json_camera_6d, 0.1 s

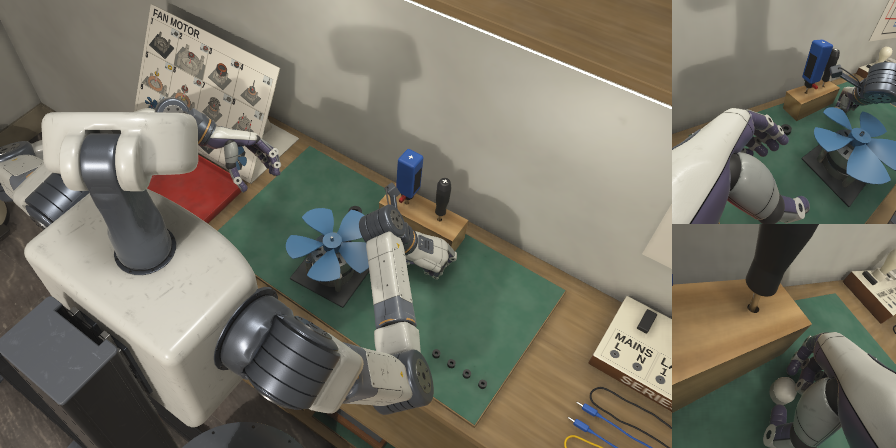R 203 90 1521, 4 48 87, 100 3 -6, 22, tips 17 21 106, 17 73 108, 6 43 74, -10 40 66, -21 39 60. L -165 -99 1462, 41 89 20, -83 46 -31, 64, tips 15 -7 124, 21 -86 125, 5 -86 125, -13 -87 121, -27 -88 109. Base. Camera 2085, -2 -60 -80
{"right": {"position": [0.203, 0.090, 1.521], "rotation": [0.059, -0.874, 0.482, 0.998, 0.035, -0.060], "gripper": 0.022, "thumb": [0.017, 0.021, 0.106], "index": [0.017, 0.073, 0.108], "middle": [0.006, 0.043, 0.074], "ring": [-0.010, 0.040, 0.066], "little": [-0.021, 0.039, 0.060]}, "left": {"position": [-0.165, -0.099, 1.462], "rotation": [0.370, 0.039, -0.928, -0.834, 0.455, -0.313], "gripper": 0.064, "thumb": [0.015, -0.007, 0.124], "index": [0.021, -0.086, 0.125], "middle": [0.005, -0.086, 0.125], "ring": [-0.013, -0.087, 0.121], "little": [-0.027, -0.088, 0.109]}, "base": [0.000, 0.000, 0.000]}

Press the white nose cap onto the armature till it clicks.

{"right": {"position": [0.203, 0.090, 1.523], "rotation": [0.059, -0.874, 0.482, 0.998, 0.034, -0.059], "gripper": 0.022, "thumb": [0.016, 0.021, 0.106], "index": [0.016, 0.073, 0.108], "middle": [0.006, 0.043, 0.074], "ring": [-0.010, 0.040, 0.065], "little": [-0.021, 0.039, 0.059]}, "left": {"position": [-0.165, -0.099, 1.462], "rotation": [0.369, 0.040, -0.928, -0.834, 0.455, -0.312], "gripper": 0.064, "thumb": [0.015, -0.007, 0.124], "index": [0.021, -0.086, 0.125], "middle": [0.005, -0.086, 0.125], "ring": [-0.013, -0.086, 0.122], "little": [-0.027, -0.089, 0.109]}, "base": [0.000, 0.000, 0.000]}
